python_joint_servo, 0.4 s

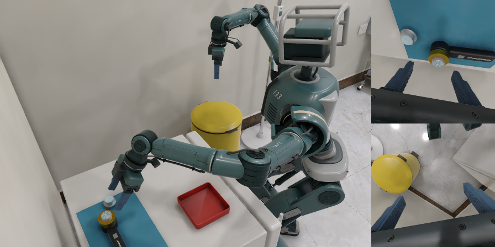R joints 134 49 -105 112 -57 98 -119, 365 -199 167, 0 0 -100, 0 100 0, 110. L joints 124 58 -122 72 -97 70 -133, 595 519 114, 45 31 -84, -56 83 0, 72. Torso joints 252. Base. Camera 242 1095 892, 17 -76 -62, -98 -19 -3
right.servo_j([2.340, 0.861, -1.826, 1.958, -0.989, 1.705, -2.069])
right.gripper.move(0.110)
left.servo_j([2.156, 1.020, -2.121, 1.257, -1.692, 1.218, -2.325])
left.gripper.move(0.072)
torso.move(0.252)
base.move(0.000, 0.000, 0.000)

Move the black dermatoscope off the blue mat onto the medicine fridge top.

left.servo_j([2.122, 1.016, -2.125, 1.203, -1.722, 1.163, -2.327])
